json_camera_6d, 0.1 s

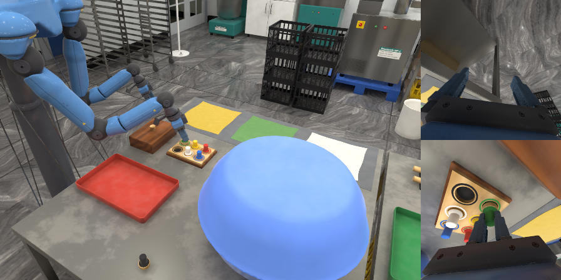R -122 -14 1382, 32 72 61, -25 -56 79, 20. L -346 -228 1724, 36 72 59, -16 -57 81, 94. Base. Camera 846, 1 -82 -58
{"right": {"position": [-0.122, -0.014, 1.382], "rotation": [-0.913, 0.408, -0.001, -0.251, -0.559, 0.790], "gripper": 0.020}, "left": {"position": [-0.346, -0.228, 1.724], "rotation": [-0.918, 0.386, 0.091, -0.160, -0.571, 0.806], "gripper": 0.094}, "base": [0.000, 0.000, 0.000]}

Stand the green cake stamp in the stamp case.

{"right": {"position": [-0.122, -0.010, 1.385], "rotation": [-0.913, 0.408, -0.001, -0.251, -0.559, 0.790], "gripper": 0.000}, "left": {"position": [-0.346, -0.228, 1.724], "rotation": [-0.918, 0.386, 0.091, -0.160, -0.571, 0.806], "gripper": 0.094}, "base": [0.000, 0.000, 0.000]}
